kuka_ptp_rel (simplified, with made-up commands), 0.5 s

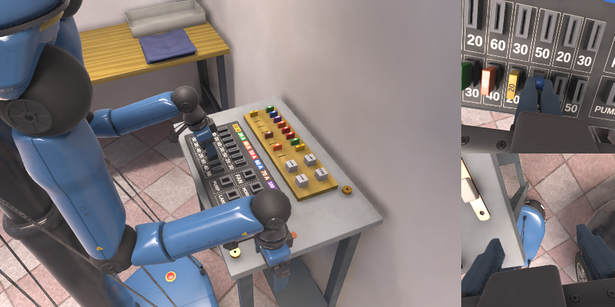R joints 14 -10 117 0 -107 -14, 360 -285 67, 0 0 -100, 0 -100 0, 94. L joints -15 -19 124 -4 -92 15, 353 155 68, 23 0 -97, 0 -100 0, 8. Torso joints 790. Base. Camera 188 -635 806, 20 70 -69, 94 -34 -7

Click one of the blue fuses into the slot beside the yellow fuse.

R: PTP_REL {A1 0.17, A2 -0.27, A3 0.39, A4 0.05, A5 -0.01, A6 -0.15}
L: PTP_REL {A1 -0.21, A2 -0.15, A3 1.70, A4 -0.10, A5 -1.46, A6 0.09}
L: GRIP(0.3)
